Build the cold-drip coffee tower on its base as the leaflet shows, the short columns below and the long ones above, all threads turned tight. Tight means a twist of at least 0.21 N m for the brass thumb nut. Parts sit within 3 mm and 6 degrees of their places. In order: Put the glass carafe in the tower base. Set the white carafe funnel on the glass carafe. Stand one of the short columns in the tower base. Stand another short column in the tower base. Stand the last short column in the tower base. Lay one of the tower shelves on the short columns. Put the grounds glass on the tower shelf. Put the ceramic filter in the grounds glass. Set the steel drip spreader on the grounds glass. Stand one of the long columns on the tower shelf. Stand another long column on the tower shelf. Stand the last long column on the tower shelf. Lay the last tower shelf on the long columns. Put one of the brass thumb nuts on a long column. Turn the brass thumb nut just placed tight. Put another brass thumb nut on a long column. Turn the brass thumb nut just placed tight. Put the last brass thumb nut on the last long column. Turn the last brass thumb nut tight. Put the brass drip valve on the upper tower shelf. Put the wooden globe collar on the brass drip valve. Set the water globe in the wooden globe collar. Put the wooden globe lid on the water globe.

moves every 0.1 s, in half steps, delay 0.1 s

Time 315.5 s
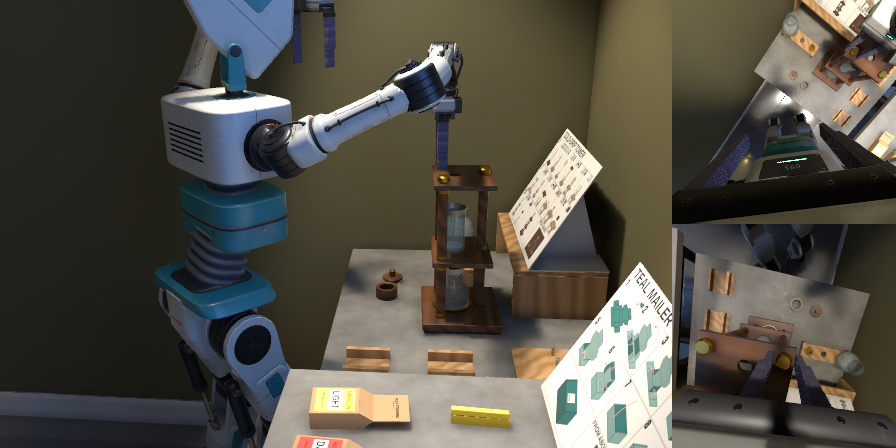C521 R564627662500600500485500599039e542567591 L486566690500600500561500421128e424529721

R500500500500390500500e506512501
R500500500500390500500
R500500500500392500500
R500502500500392500500e504508499
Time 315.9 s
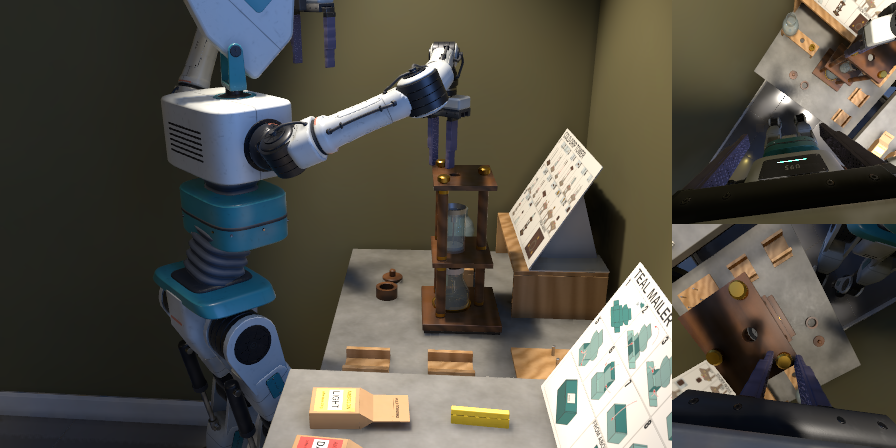C521 R564627663500600500417500556039e543570591 L486566690500600500561500421128e424529721

R500500500500390500500
R500500500499390498500
R500500500499390498500e503510500
R500500500500390500500
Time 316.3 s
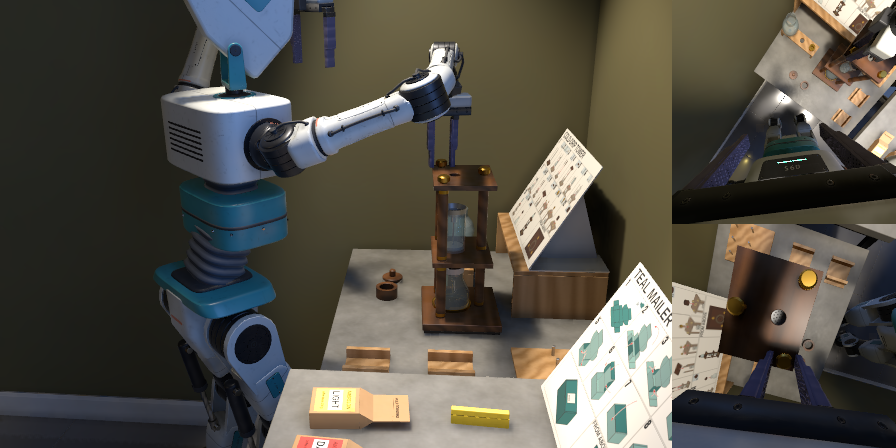C521 R564627662500600500403500477039e544572591 L486566690500600500561500421128e424529721

R500498500500392500500
R500500500500392500500e503508500
R500502500500390500500
R501500502500390500500
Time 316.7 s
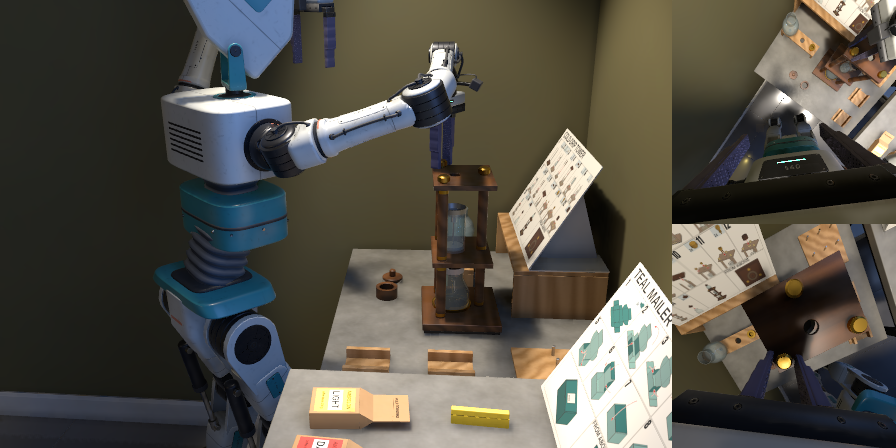C521 R564627662500600500450500413039e545575591 L486566690500600500561500421128e424529721

R500500500500398500500e503508500
R500500500500436500500
hold
hold
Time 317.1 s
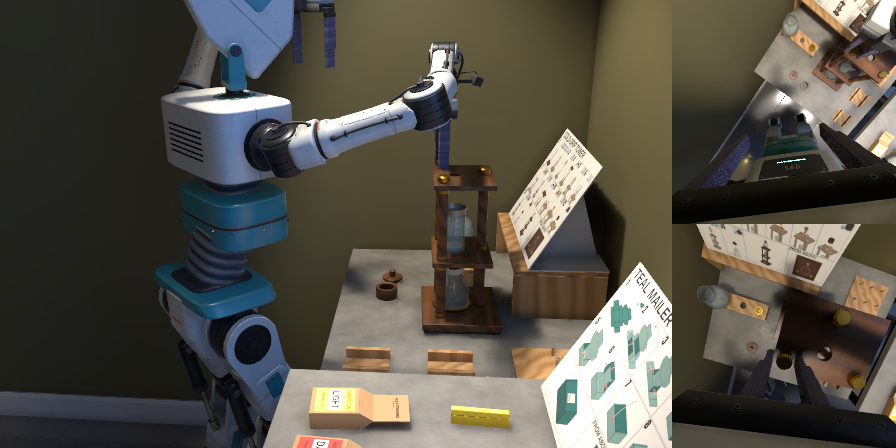C521 R564627663500600500508500400039e546576592 L486566690500600500561500421128e424529721

R500500500500500500477
hold
hold
hold
hold
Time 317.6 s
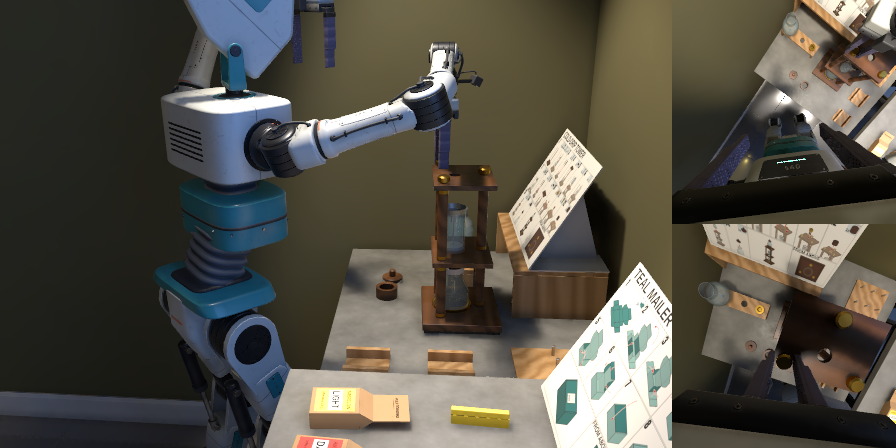C521 R564627662500600500508500400028e546576592 L486566690500600500561500421128e424529721

hold
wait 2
R501500502500546500500
R501500502500590500500e496490498
R501500502500606500500
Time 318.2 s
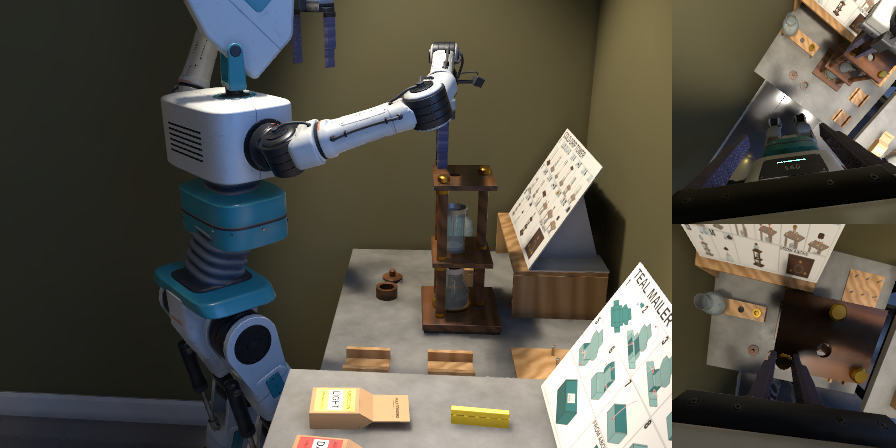C521 R564627662500600500475500403027e545575591 L486566690500600500561500421128e424529721

R500500500500608500500
R501500502500608500500e496488498
R501500502500606500500
R501500502500606500500
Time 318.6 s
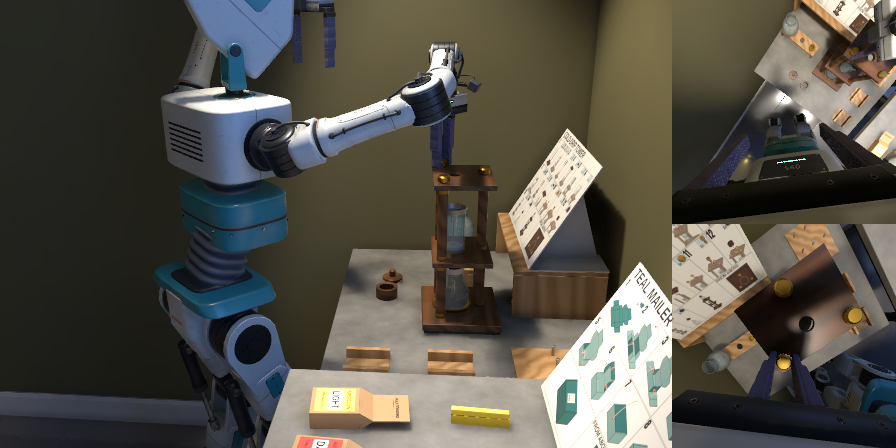C521 R564627662500600500413500451027e545573591 L486566690500600500561500421128e424529721

R501500502500608500500e494488499
R501500502500608500500
R501500502500606500500
R501500502500606500500e496486501
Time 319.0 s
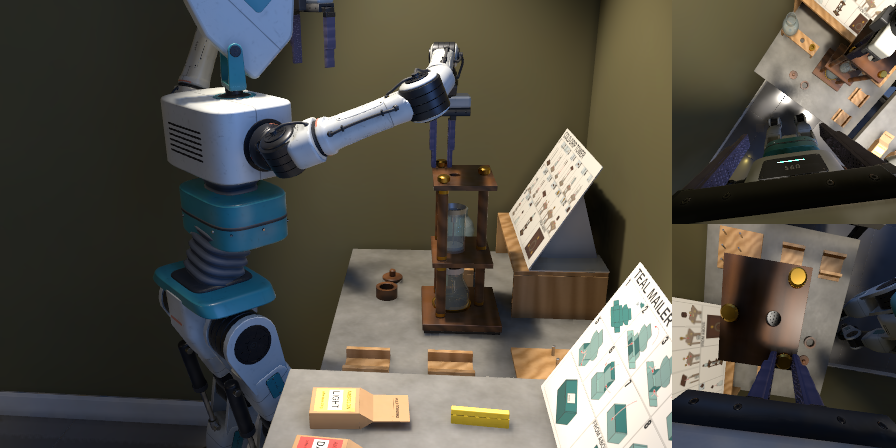C521 R563627662500600500404500529027e544571591 L486566690500600500561500421128e424529721

R500500503500608500500
R501502502500608500500e494484502
R501502502500606500500
R501502502500606500500
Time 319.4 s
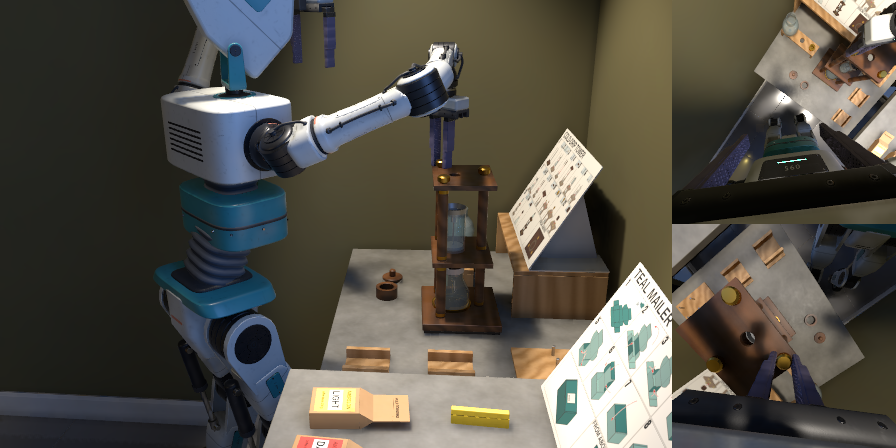C521 R563627662500600500455500589027e542568591 L485566690500600500561500421128e424529721

R501502502500604500500e492484503
R501500502500592500500
R501500502500578500500
R501500502500572500500
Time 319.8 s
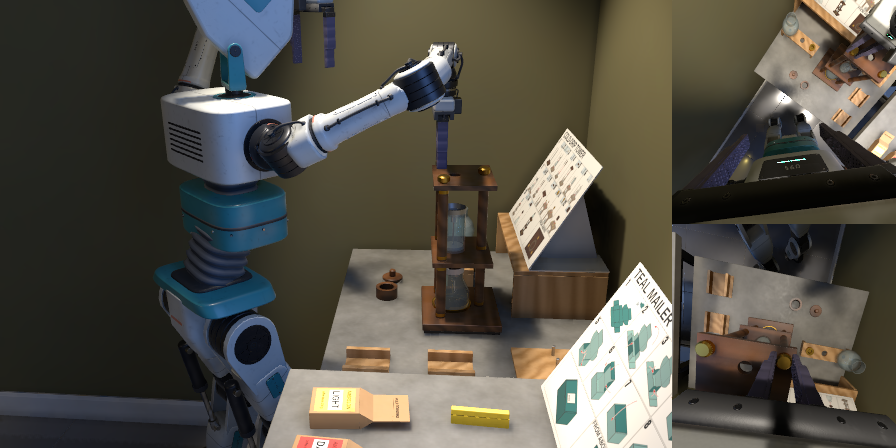C521 R563627662500600500522500598027e541565591 L486566690500600500561500421128e424529721

R501500502500570500500
R500500503500570500500e492486503
R500500503500572500500
R500500503500572500500
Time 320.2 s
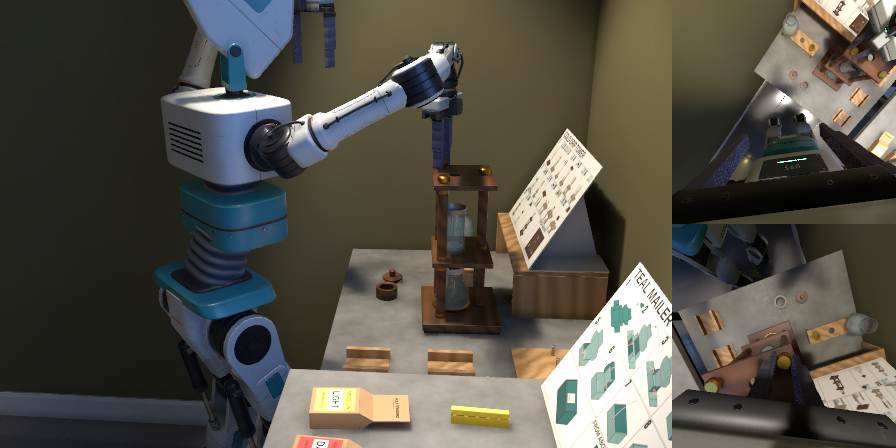C521 R563627662500600500567500574027e540563591 L486566690500600500561500421128e424529720

R501500502500572500500
R501500502500572500500e494486502
R501500502500566500500
R501500502500542500500
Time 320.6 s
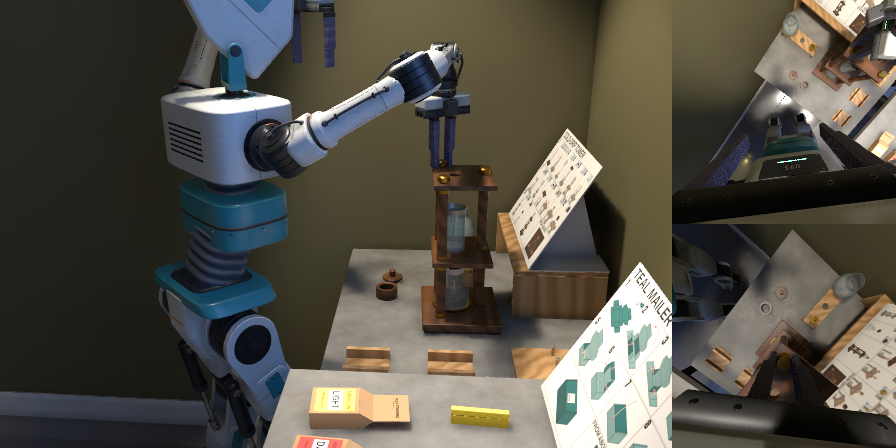C521 R563627663500600500595500532028e539561592 L486566690500600500561500421128e424529721

hold
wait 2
R503500500500502500512
hold
hold
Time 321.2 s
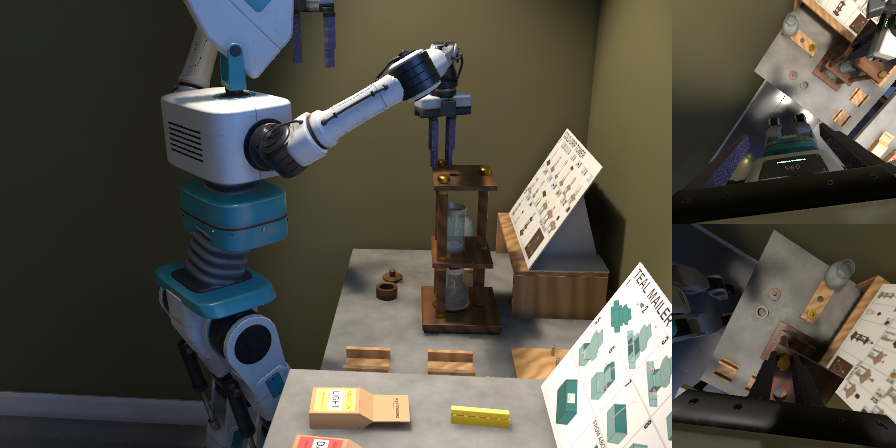C521 R563627663500600500597500525027e539561592 L486566690500600500561500421128e424529721

hold
hold
hold
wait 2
R500474500
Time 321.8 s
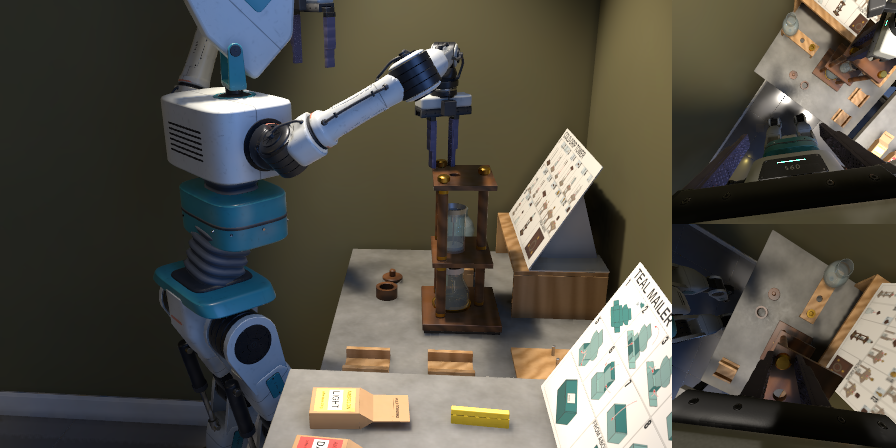C521 R564627663500600500597500524039e539561592 L486566690500600500561500421128e424529721

R498448501
R501448512500498500500
R507470522500494500500
R517500540502480496500e501496537
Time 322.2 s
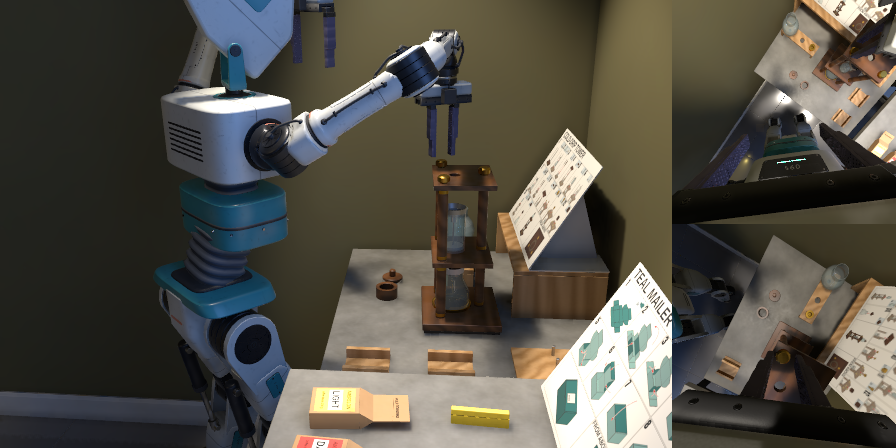C521 R564618664500600500597500526039e538558595 L485566690500600500561500421128e424529721

R519524554502464493500e506504543
R519532554503450490500e508512539
R520530548503440490500e508514529
R517526540500436487500
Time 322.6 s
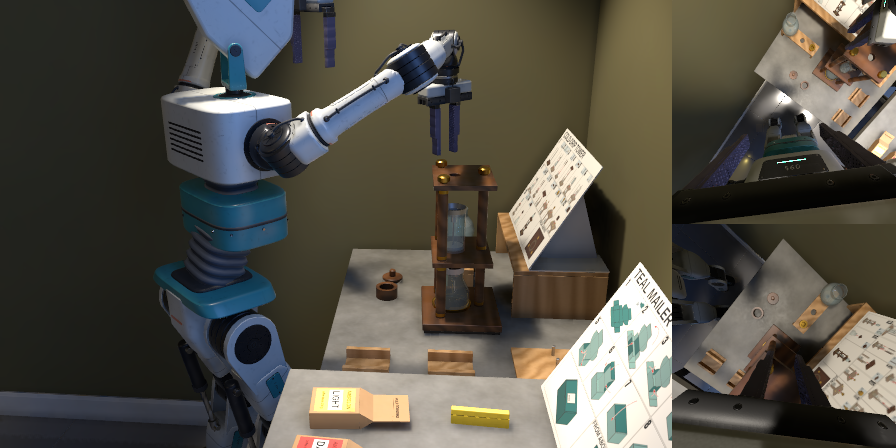C521 R568623675505600502584495553039e539560604 L486566690500600500561500421128e424529721

R516526536499434486500
R513530533496434485500
R515532532494436487500
R514534527492438486500e505512519
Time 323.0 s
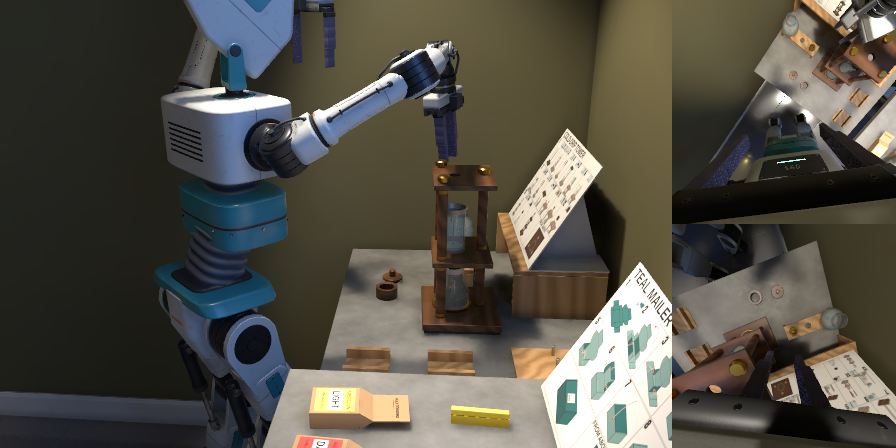C521 R571629683513599504548490587039e541564609 L486566690500600500561500421128e424529721

R513536526490438485523e502510519
R510538523489436486500e505512519
R510540520484436487500
R509540518482438486500
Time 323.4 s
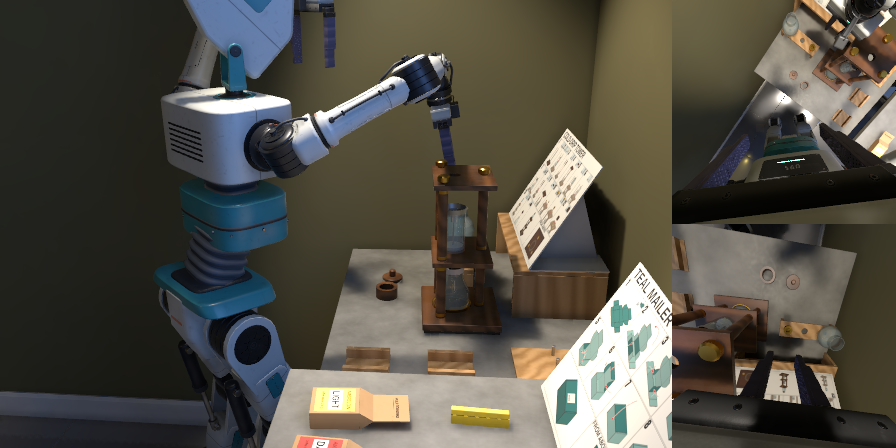C521 R574637688521598504501496600039e542566613 L486566690500600500561500421128e424529721

R510542515482440486500
R508542514480440488500
R507542512476440489500e498512527
R506542511474440490500e496510531
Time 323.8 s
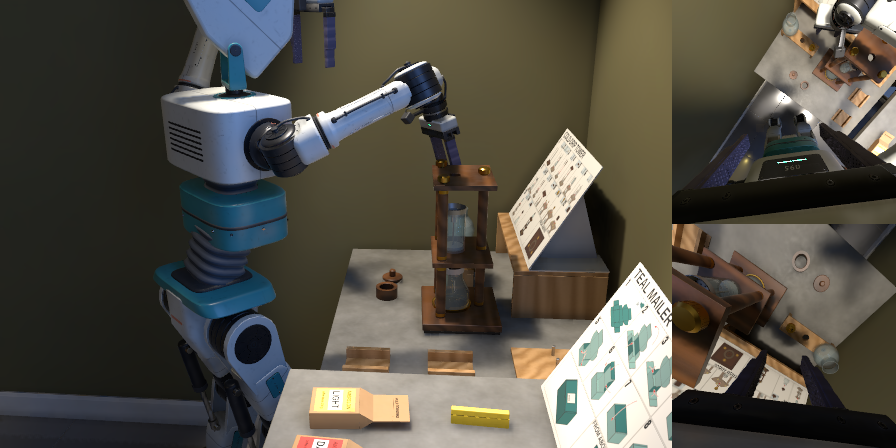C521 R576646691529596501457513589062e543570619 L486566690500600500561500421128e424529721

R507542509474440493500e498514530
R506544508472442494500
R506542508469442494500
R505544506469442496500
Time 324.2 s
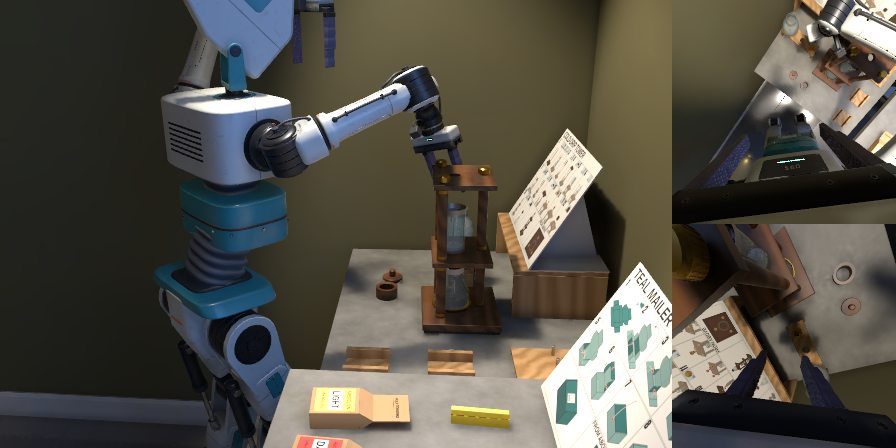C521 R577656693535593495424531557062e543574626 L486566690500600500561500421128e424529721

R504544505468444498500
R504544505466444499500
R502544503466444502500e493524539
R504544502465444504500e490520536
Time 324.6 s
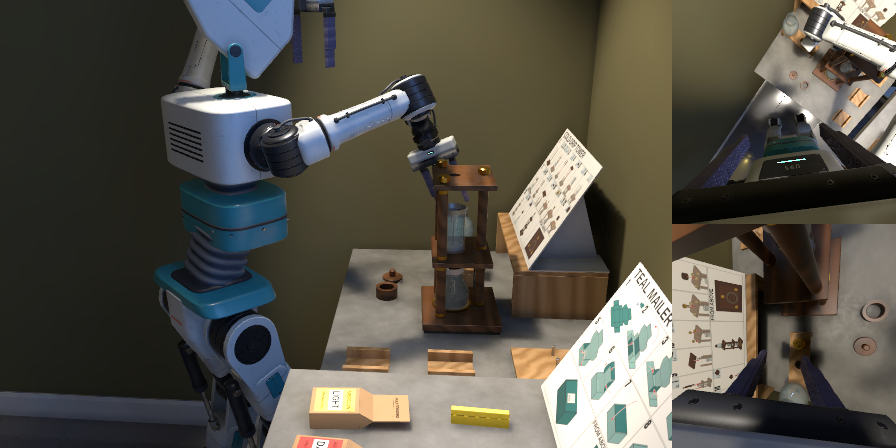C521 R578665694540591488409541511062e542580633 L486566690500600500561500421128e424529721

R502544503465446507500
R502544503463446508500
R504544505463446508500
R501544504463446511500e491550530
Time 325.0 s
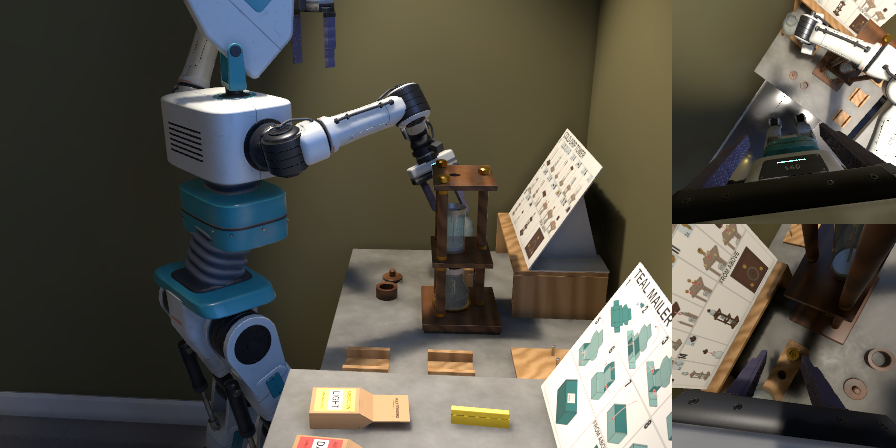C521 R579675695541589480413532463062e539587641 L486566690500600500561500421128e424529721

R501546504466448514500
R502552503467452516500
R502554506471458515500
R502554506480470510500
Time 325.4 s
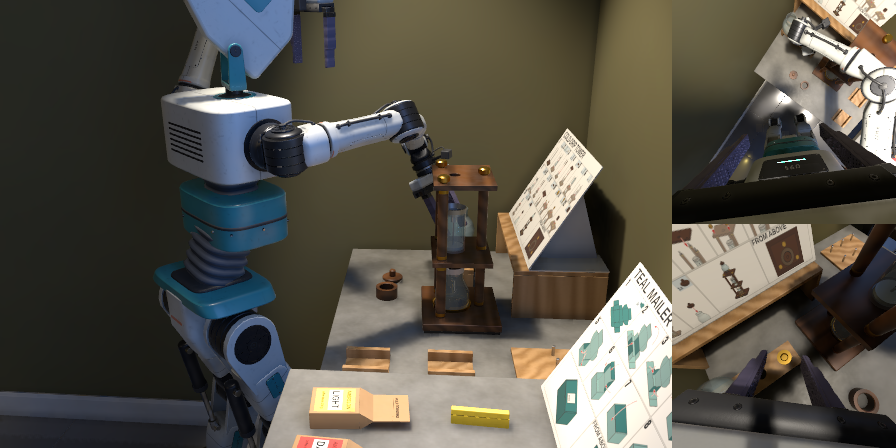C521 R579686696540587472431508428062e536599649 L486566690500600500561500421128e424529721

R503546508488484504500
R502528506496492501500
hold
hold
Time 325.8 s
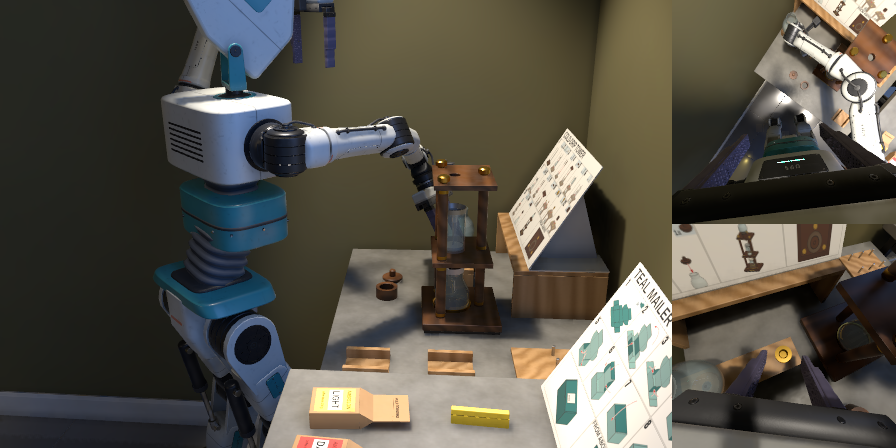C521 R580694697540587469440499420062e533605652 L486566690500600500561500421128e424529721

hold
hold
hold
hold
R506516495
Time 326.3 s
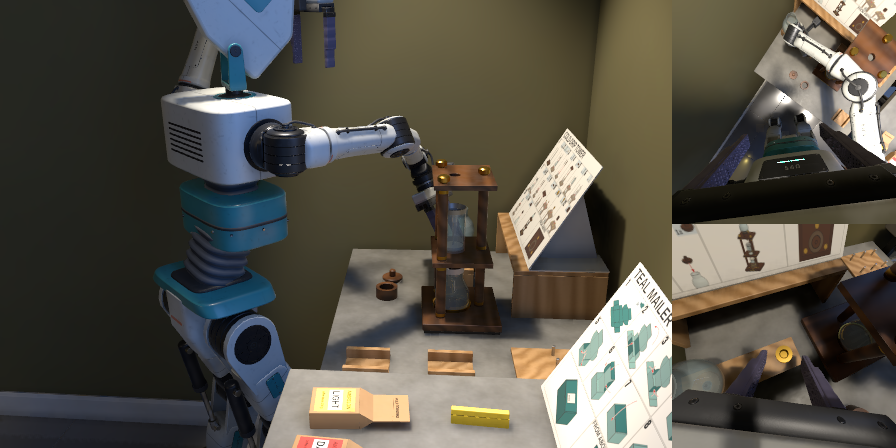C521 R580694697540587470440500420062e533605652 L486566690500600500561500421128e424529721

R514532489
R516540485
R516538488
R514534489
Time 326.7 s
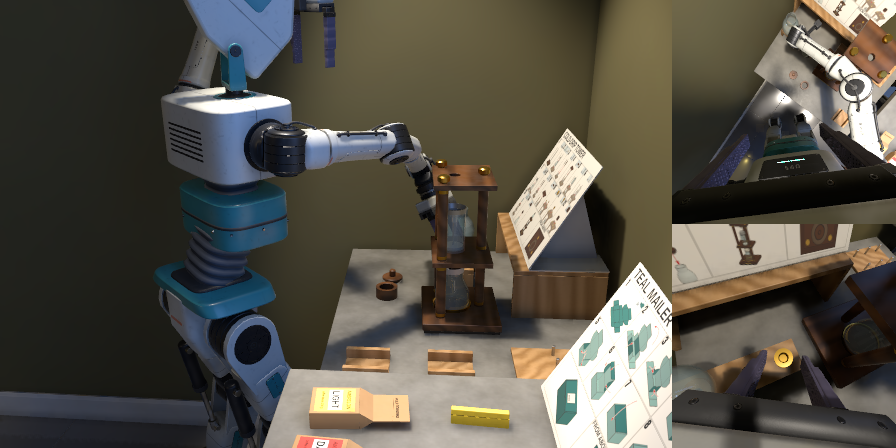C521 R583701694540587470440500420062e533610651 L486566690500600500561500421128e424529721

R511530491
R506518495
hold
hold
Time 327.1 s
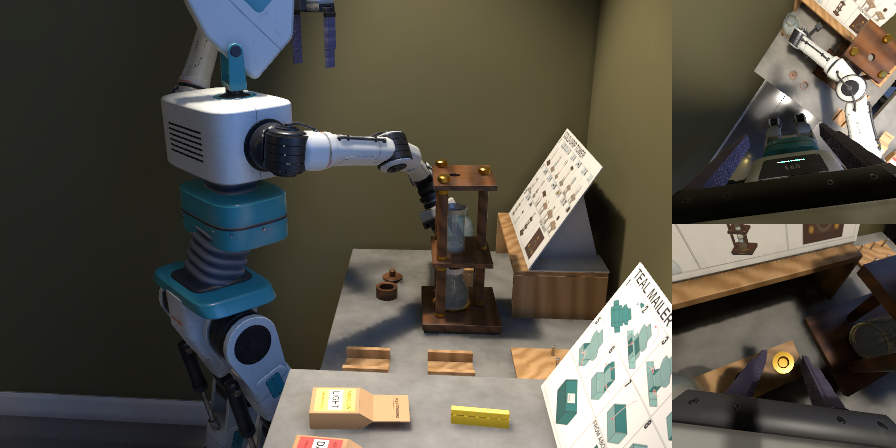C521 R584705693540587470440500420062e532614651 L486566690500600500561500421128e424529721

R502498499500502500467
hold
hold
hold
hold
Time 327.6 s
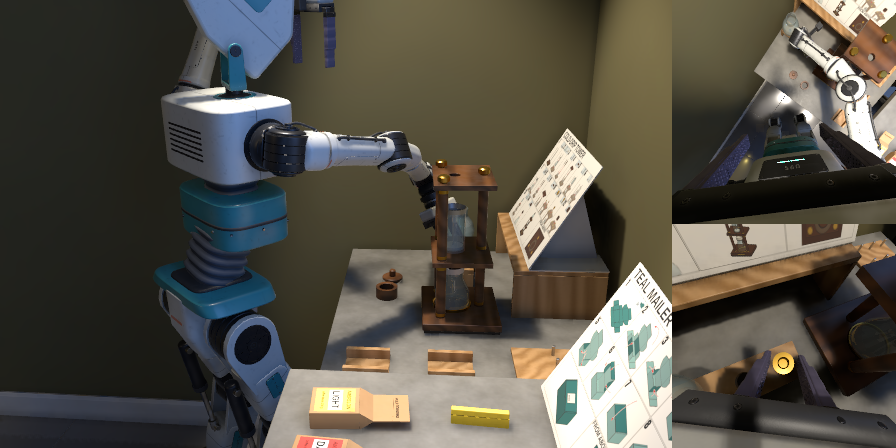C521 R585705693540587469439500421038e532614651 L486566690500600500561500421128e424529721

hold
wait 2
R500474500
R500446500
R501422502
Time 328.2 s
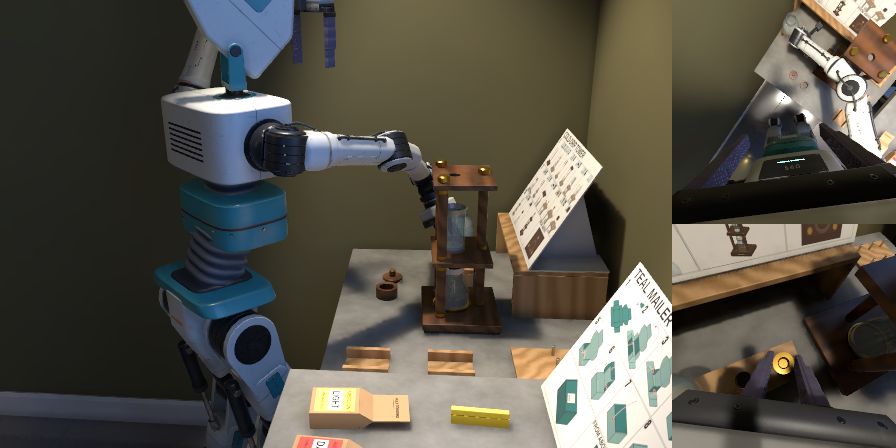C521 R584702693540587469439500420038e534609650 L486566690500600500561500421128e424529721

R499414498500500500500
R499406493500498500500
R496400485500494500500
R495392478500486500500
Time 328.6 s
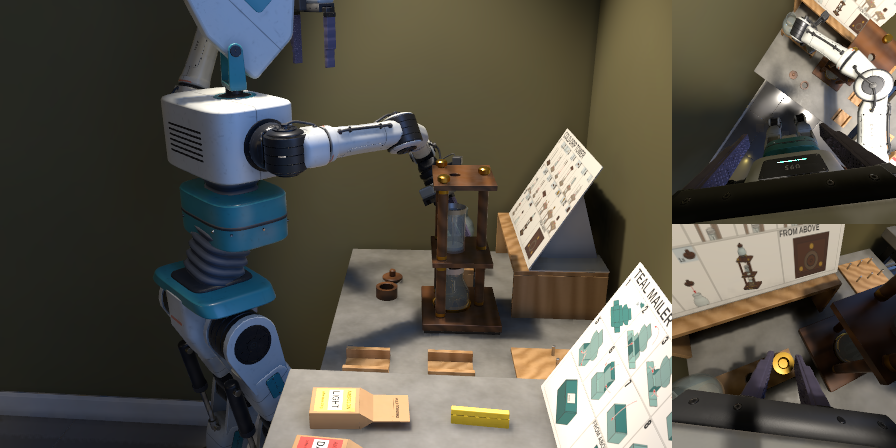C521 R584683692540587471441500420038e539596643 L486566690500600500561500421128e424529721

R495386474498478501500e522416437
R493382472498474501500e514414433
R495384474498472501500e508424430
R495384474498470501500e503432429
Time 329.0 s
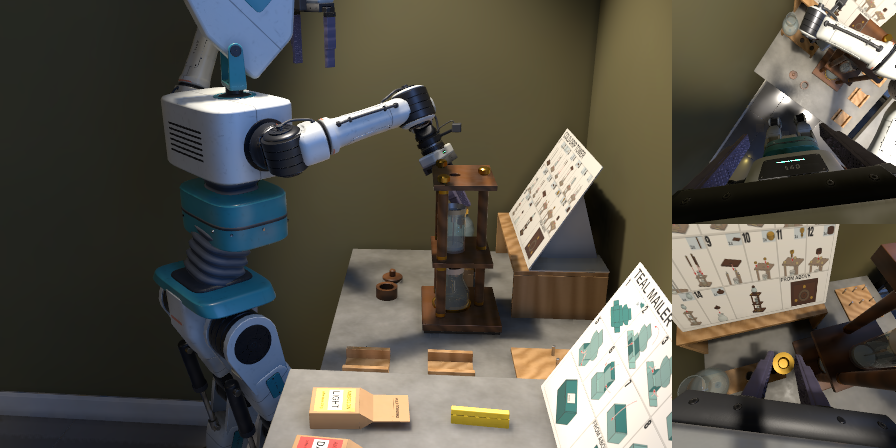C521 R583658687545587478455501411038e543578628 L486566690500600500561500421128e424529721

R493384472498470501500e498438430
R493384472500470500500e494446428
R492384471500470500500e490452429
R490388465498470501500e487458426
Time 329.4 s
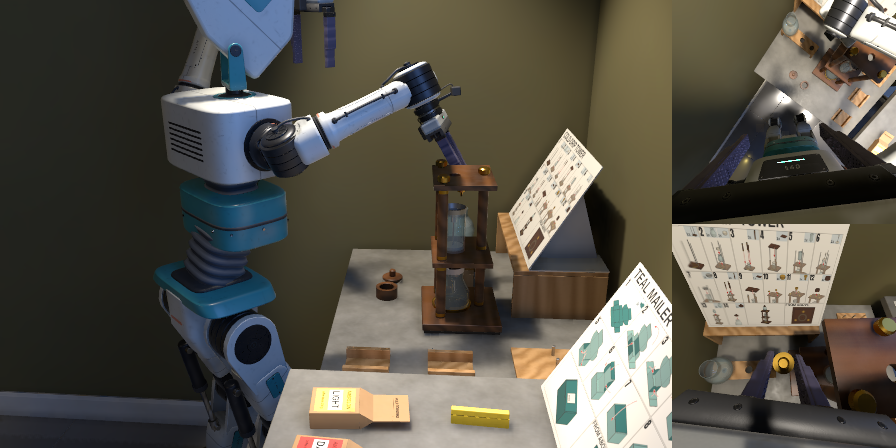C521 R581633681549587489477501403038e542566612 L486566690500600500561500421128e424529721

R487392454498470501500e487466421
R482406438500470500500e485476407
R478422423499470498500
R475452410500472500500
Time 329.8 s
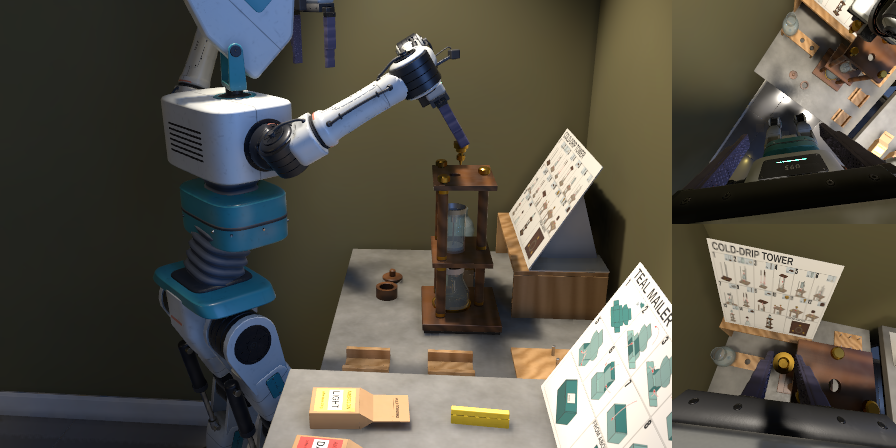C521 R578611669550587501500501400038e539561591 L486566690500600500561500421128e424529721

R473480401498478501500
R475498410498486501500
R480508426498492501500
R487520454
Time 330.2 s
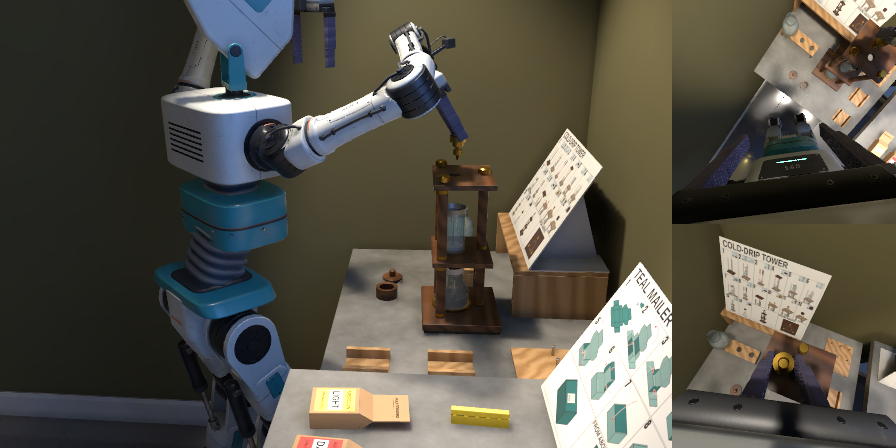C521 R572607650550586508516501401038e536569570 L486566690500600500561500421128e424529721

R494526477
R498518491
R499506498
hold
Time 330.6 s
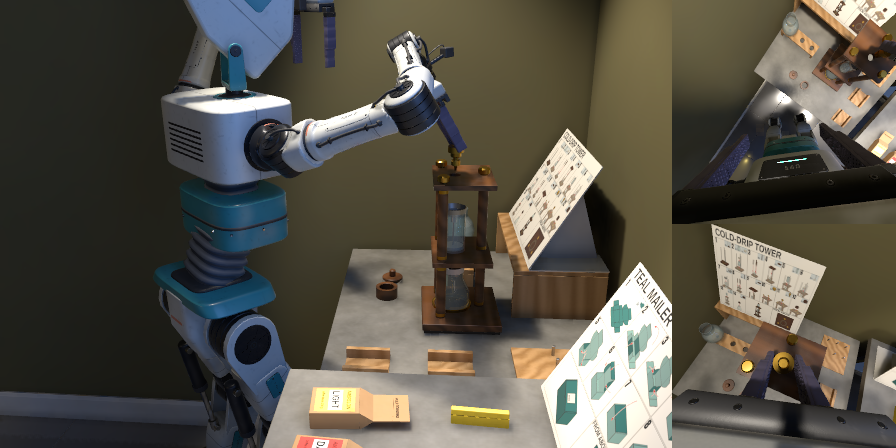C521 R571611645549587508516500401038e535572567 L486566690500600500561500421128e424529721

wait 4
R500500500
R500504500
R500506500
R500508500499500498500
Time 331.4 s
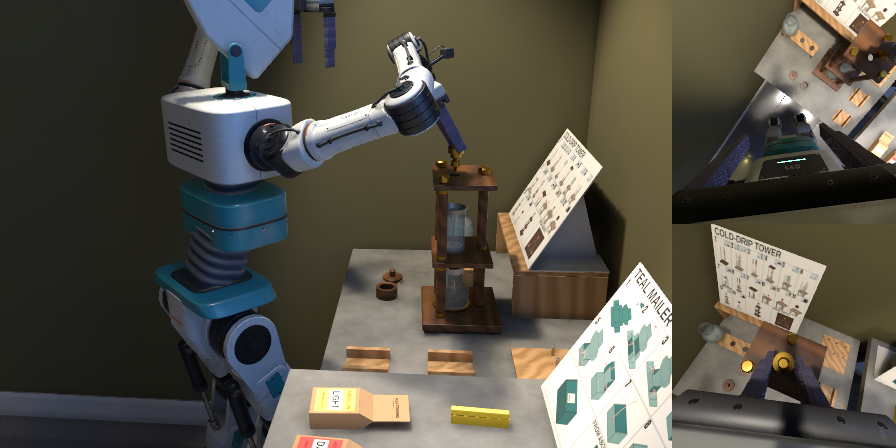C521 R571612645549587508516500401038e535572567 L486566690500600500561500421128e424529721

R500510500e499498498
R500512500e498498497
R500510500
R500508500
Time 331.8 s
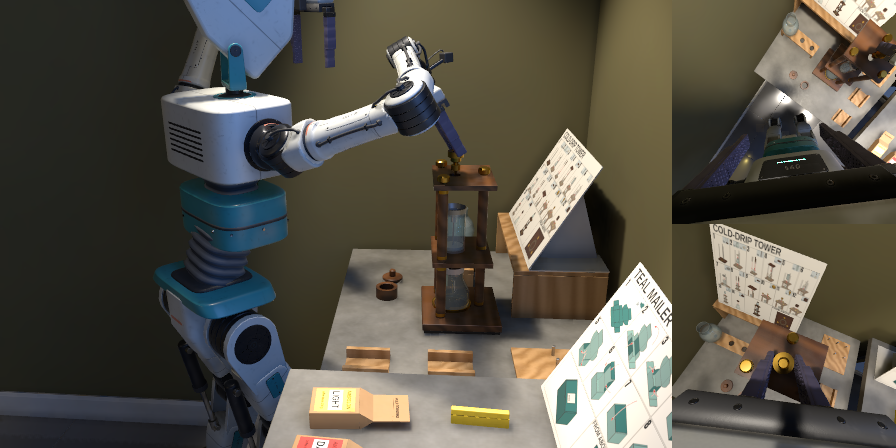C521 R571614645550587508516499401038e535572566 L486566690500600500561500421128e424529721

R500510500
R498510501
R497510500
R499510498
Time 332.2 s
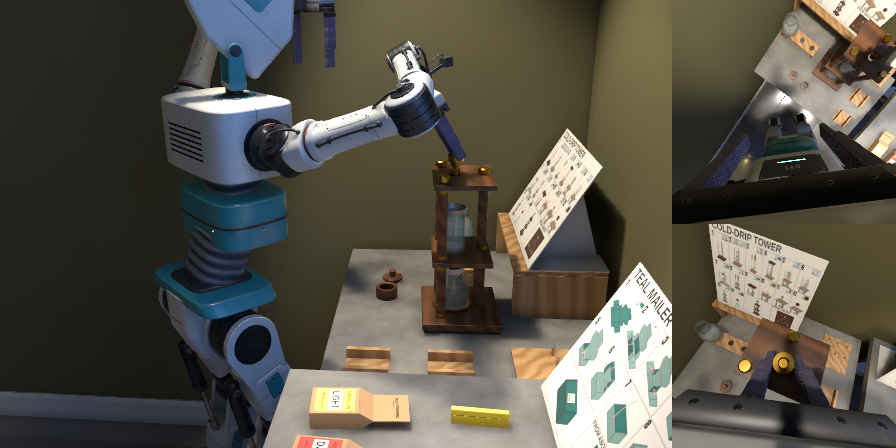C521 R571616645550586508516499401038e535573566 L486566690500600500561500421128e424529721

R500510500
R500510500
R500510500
R500510500
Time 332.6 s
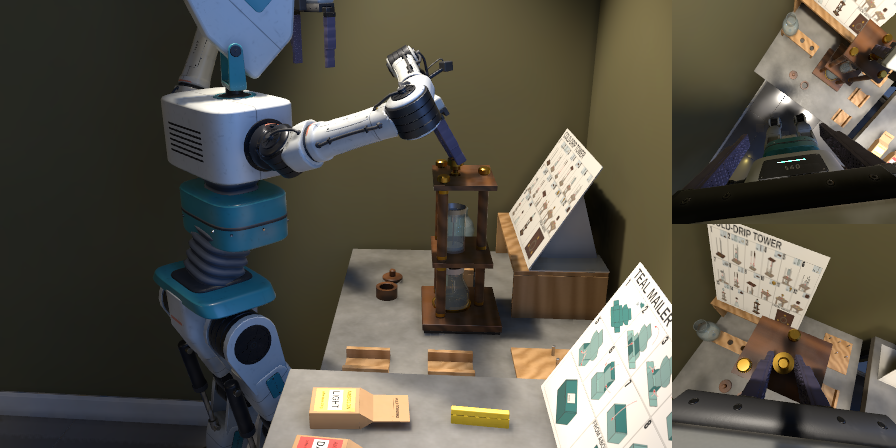C521 R571619645550587508516499401038e536574566 L486566690500600500561500421128e424529721

R500510500
R498510501
R498510501
R500510500
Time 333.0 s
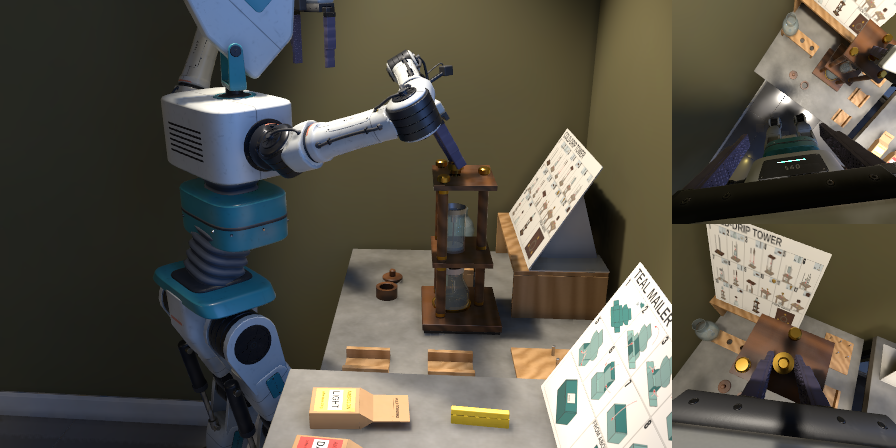C521 R571622645550586508516499401038e536575566 L486566690500600500561500421128e424529721

R502510499
R500510500
R500510500
R500512500
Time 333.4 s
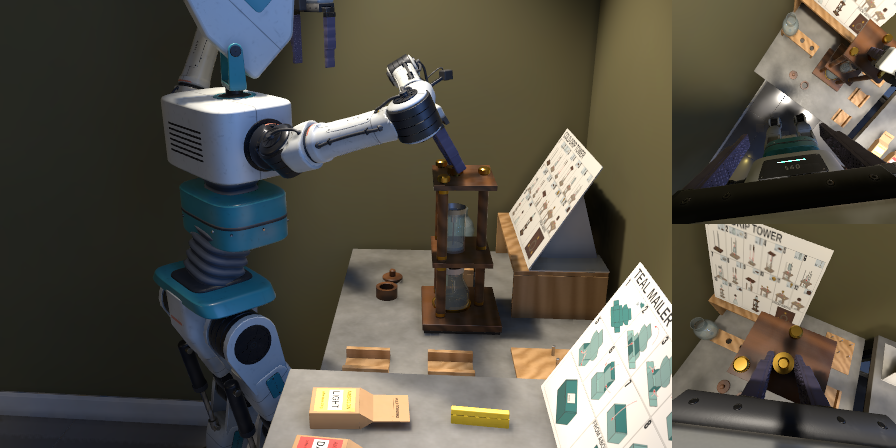C521 R571624645550587508516499401038e536576565 L486566690500600500561500421128e424529721

R500508500
hold
hold
R500500500
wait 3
R500500500500500500514
hold
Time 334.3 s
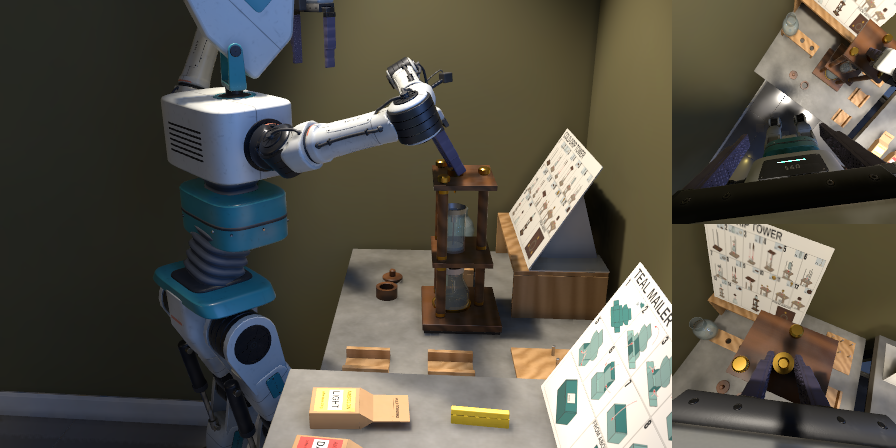C521 R571625645550586508516500401038e536576565 L486566690500600500561500421128e424529721

hold
hold
hold
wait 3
R488478497
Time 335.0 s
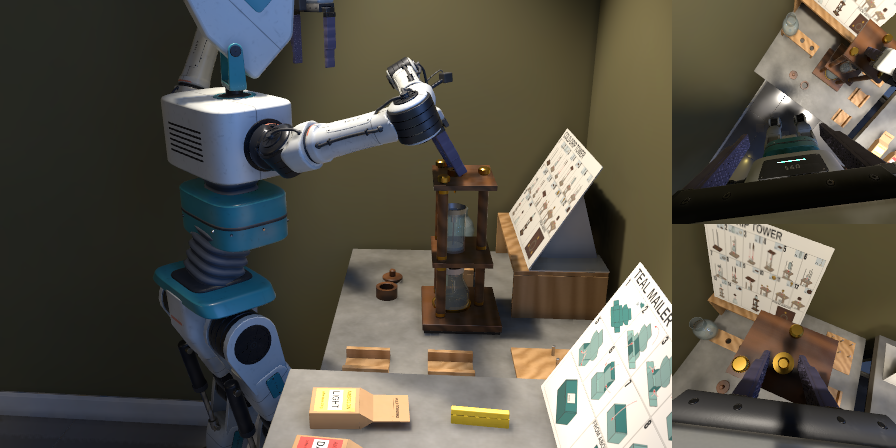C521 R571625645550586508516500401052e536576565 L486566690500600500561500421128e424529721

R473456498
R459450507
R449462520
R440484537
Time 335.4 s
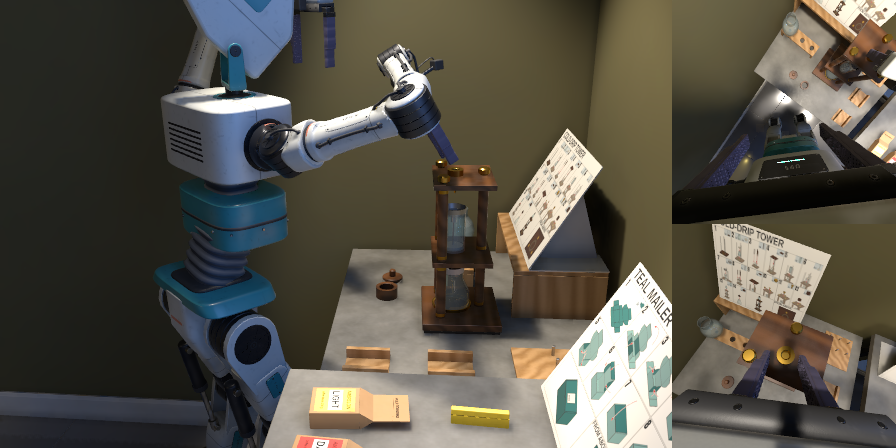C521 R563616647550586508516500401052e536571568 L486566690500600500561500421128e424529721

R435510546500500500537e506460549
R435546546e508468555
R439576543501502502500
R450598537
